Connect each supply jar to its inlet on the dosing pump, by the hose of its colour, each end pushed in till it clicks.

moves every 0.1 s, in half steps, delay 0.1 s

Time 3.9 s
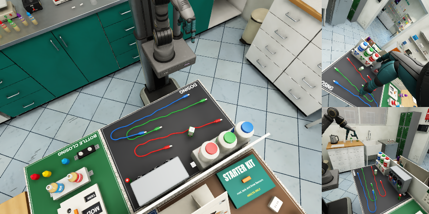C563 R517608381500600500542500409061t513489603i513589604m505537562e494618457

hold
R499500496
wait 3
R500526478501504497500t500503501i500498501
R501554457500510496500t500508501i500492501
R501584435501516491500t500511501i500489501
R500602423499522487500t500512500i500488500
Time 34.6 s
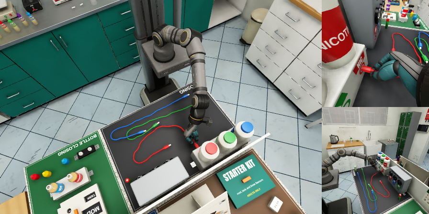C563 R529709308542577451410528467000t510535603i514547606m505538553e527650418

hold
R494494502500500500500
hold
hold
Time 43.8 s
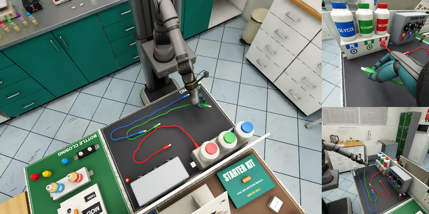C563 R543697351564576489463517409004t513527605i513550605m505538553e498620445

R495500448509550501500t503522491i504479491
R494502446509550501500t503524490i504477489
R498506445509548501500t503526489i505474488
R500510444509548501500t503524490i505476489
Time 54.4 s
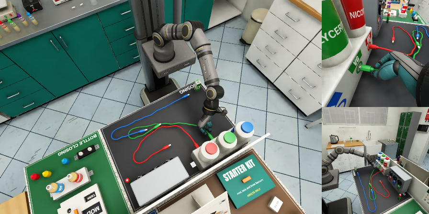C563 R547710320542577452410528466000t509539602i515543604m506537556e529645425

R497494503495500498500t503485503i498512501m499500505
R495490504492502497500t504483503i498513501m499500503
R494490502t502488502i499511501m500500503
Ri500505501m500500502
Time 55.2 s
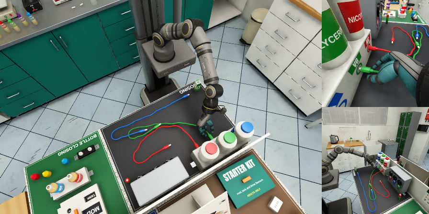C563 R547709320543574449410528466011t513523605i513556606m505536562e530643427

R490496497i500494500
Rt500505500i500493500
Rt500505500i501493500
Rt500505500i501493500
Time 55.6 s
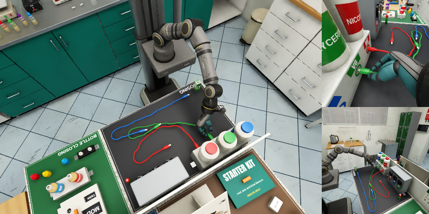C563 R546709320543574448410528467001t513529605i513548606m505536562e529643426

R503500497i501493499
R509502496t501508497i501491496m500500499
R512502493t502519493i503481492m500500497
R516502492t503526489i505474487
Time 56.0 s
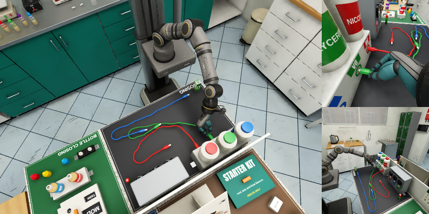C563 R546709320542574448410528467000t511531605i514547606m505536561e530644426

R515500490t504526488i505472486m500500497
R517500487i505472486m500500497
R517500487
Rt506524489m500500497
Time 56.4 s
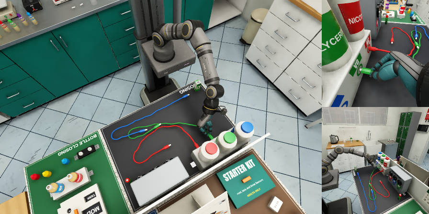C563 R547709319542575448410528468000t509534604i513548607m505537558e530645425

hold
hold
R518502486m500500498
R522502485
R526502484
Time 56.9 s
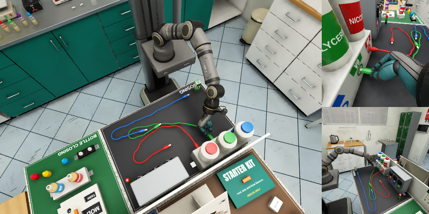C563 R547709319541575448409528468000t509535603i513549607m505537555e530645425

R527502481m500501498
R527502481497496499500
hold
hold
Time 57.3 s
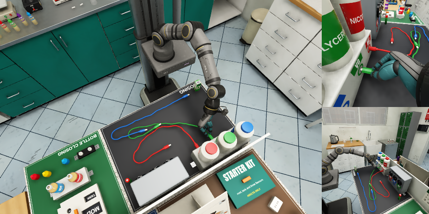C563 R547709319541575448409528469000t509536603i513550607m505538553e531646424

hold
R502504495500500500500
hold
R504504494
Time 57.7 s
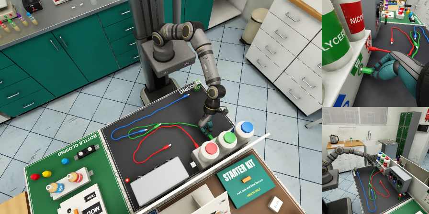C563 R547709319540576448409527469000t509535603i513550607m505538553e531646425

hold
hold
R506502493499496498500
R505502496497492497500
hold
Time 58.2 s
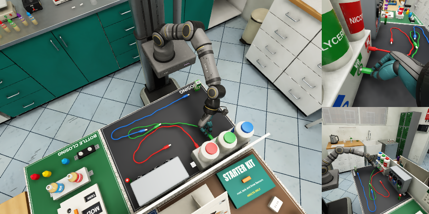C563 R547709319541575448409527468000t509535604i513549607m505538553e530645425

R505504496497494497500
hold
hold
hold
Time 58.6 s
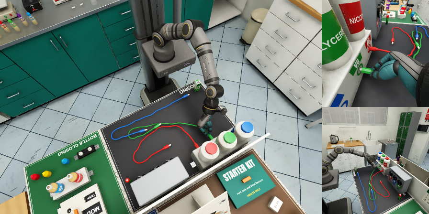C563 R547709319543574448410528466000t510535604i513549607m505538553e530644426

R507502495
hold
R506502493t505514494i504478491m500500502
Rt503500499i501494497m500500504
Rt503489501i500506499m500498507
Rt503489501i499508499m500499507
Rt504488501i500508499
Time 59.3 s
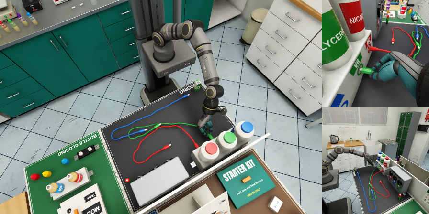C563 R548709319543574448410528466008t512525605i513555606m505536560e530644426

Rt502493500i500506498
Rt500498500m500500502
Ri499500500m500500501
R497502503497502499500t500502500i500498501
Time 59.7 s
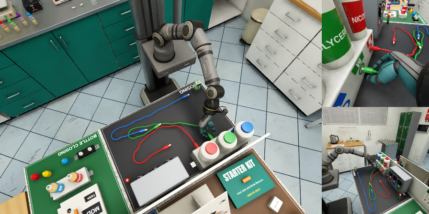C563 R548709318543574448410528466014t513521605i513558604m505536562e530645425

R495504504492502497500t500501500
R496502506t500501500
hold
hold
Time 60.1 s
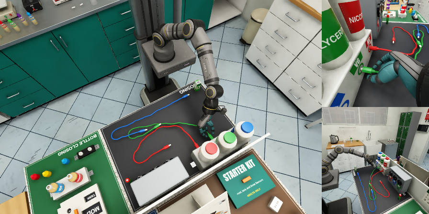C563 R547709319544572446410528465011t513522605i513556605m505536562e531644427

R497500499
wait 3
R494500502500502500500t500503500i500498500
R491500505t500505500i500496500
R491498505i500496500
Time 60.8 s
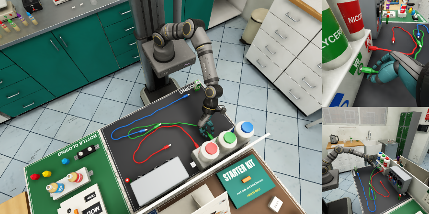C563 R547710319543572445410528466010t513524605i513555605m505536562e531644427

R493498503501502502500t500505500i500496500
Rt499505500i500496500
Rt499505500i500496500
R499500498t500505500i500495500
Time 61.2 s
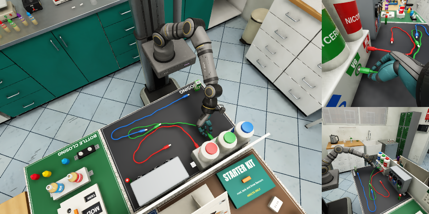C563 R546709320542572445410528467002t512529605i513551605m505536562e531643428

Rt501506499i501495500
R503498497t501502499i501497500
R507496495t502511496i502491496m500500499
R510496492t503521492i503481492m500500497
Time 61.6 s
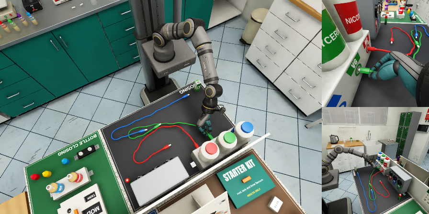C563 R546709320542572445410527467000t512530605i514548606m505536562e531644427

R513496491t504527488i504475487
R515498488499500498500m500500497
R516498485t505523489m500500497
hold
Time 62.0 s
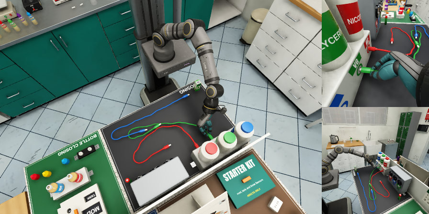C563 R547709319542573445409528468000t510535603i514549606m505536558e531645427

R515498488m500500497
hold
hold
R519498488t506521490m500500498
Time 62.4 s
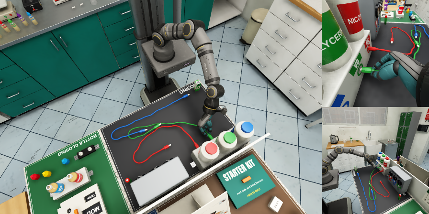C563 R547709319541573445409528468000t509536603i513550606m505537556e531645426

R525498486
R526500484
R528500483m500501498
hold
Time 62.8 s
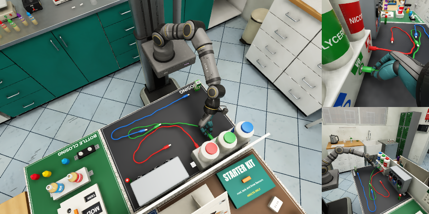C563 R548709319541573445409528469000t509538603i513551606m505537553e532646426

hold
hold
hold
R517500483
R517500478
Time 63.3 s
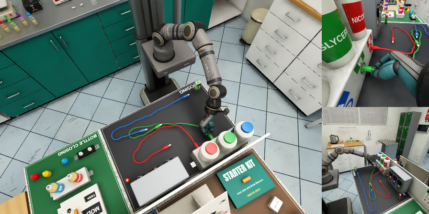C563 R549709318541573445409528469000t510538603i513551606m505538553e532647425

R519500478
hold
hold
hold
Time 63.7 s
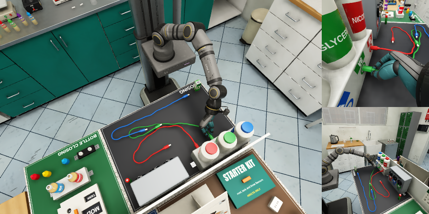C563 R549709318541573445409528469000t509538603i513551606m505538553e532647425

hold
R508500488
R499498496
R491498499
R485498501
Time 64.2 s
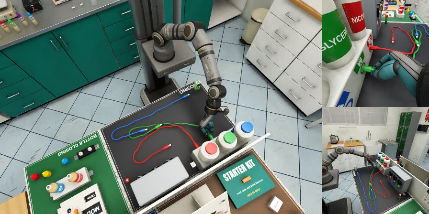C563 R549709319542573445409528468000t510537603i513550606m505538553e532646426

hold
hold
hold
hold
Ri504477488
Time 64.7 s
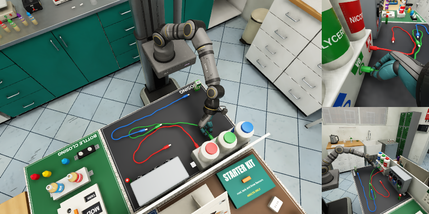C563 R548709319542572445410528467000t510537603i514547605m505538553e531645427

Rt504512495i502484493m500500502
R494494500t503496499i500499498m500499506
R494494500t503485501i499510500
Rt503485501i499512500m500499507
Rt503486501i499512501
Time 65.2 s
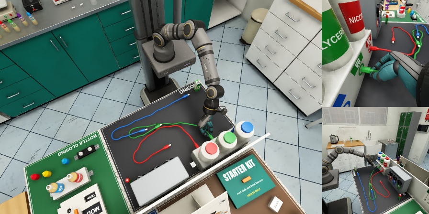C563 R547709318542572445410528467003t512528604i513551605m505537558e531644427

Rt501494500i500505500
Rt500499500i500501500m500500502
R498496501i500499500
R491476514
